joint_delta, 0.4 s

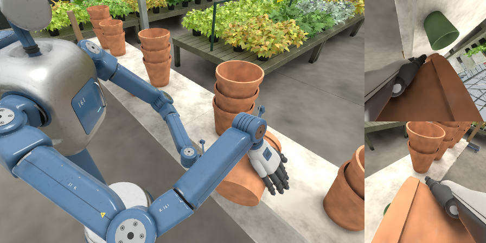R joints 69 26 -61 83 -127 88 -96, 876 -81 1188, -14 41 -90, 82 -46 -33, 39, tips 77 148 105, 38 200 143, 6 218 145, -25 206 138, -56 175 120. L joints 43 16 -73 89 137 53 99, 868 -74 1162, 82 -8 56, -52 28 81, 43, tips 81 -147 106, 38 -204 137, 6 -218 145, -25 -205 138, -57 -175 120. Torso joints 591. Camera 640 -580 1863, -9 73 -68, 99 10 -3

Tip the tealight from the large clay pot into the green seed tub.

R532436454429479554510499t495501502i500504495r500500500l499495505 L500483560508563492560499t492499503m500500500r500499499l499503504
